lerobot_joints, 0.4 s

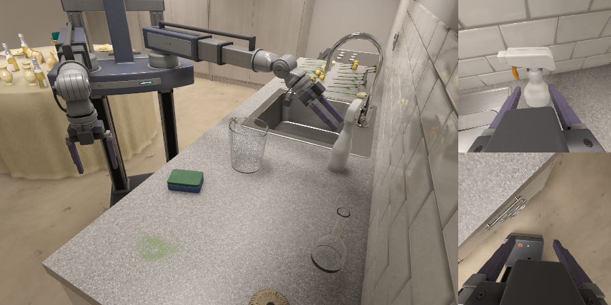R joints -8 66 100 0 -90 8, 611 -90 52, 0 0 -100, 0 -100 0, 80. L joints 33 91 117 -8 -36 10, 713 623 153, 64 51 -58, 62 -78 0, 59. Torso joints 711. Camera 1315 77 519, -79 26 -55, 30 95 2
{"right_j1.pos": -8.1, "right_j2.pos": 65.9, "right_j3.pos": 100.5, "right_j4.pos": 0.0, "right_j5.pos": -90.0, "right_j6.pos": 8.1, "right_grip.pos": 100, "left_j1.pos": 33.0, "left_j2.pos": 91.1, "left_j3.pos": 117.3, "left_j4.pos": -7.7, "left_j5.pos": -35.6, "left_j6.pos": 9.7, "left_grip.pos": 73, "t1.pos": 711.3}

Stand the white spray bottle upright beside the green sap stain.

{"right_j1.pos": -8.1, "right_j2.pos": 65.9, "right_j3.pos": 100.5, "right_j4.pos": 0.0, "right_j5.pos": -90.0, "right_j6.pos": 8.1, "right_grip.pos": 100, "left_j1.pos": 32.6, "left_j2.pos": 91.2, "left_j3.pos": 117.5, "left_j4.pos": -8.3, "left_j5.pos": -35.8, "left_j6.pos": 10.4, "left_grip.pos": 50, "t1.pos": 711.3}
